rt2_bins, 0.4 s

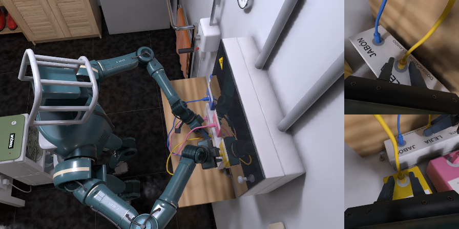R 590 -174 227, 61 15 -78, -1 98 18, 36. L 590 -28 92, 60 -52 -61, 2 77 -63, 36. Base. Camera 336 -489 1289, 8 45 -89, 99 -15 1

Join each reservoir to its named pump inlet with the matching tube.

0 116 125 135 128 128 128 172 108 136 137 128 128 128 171 128 128 128
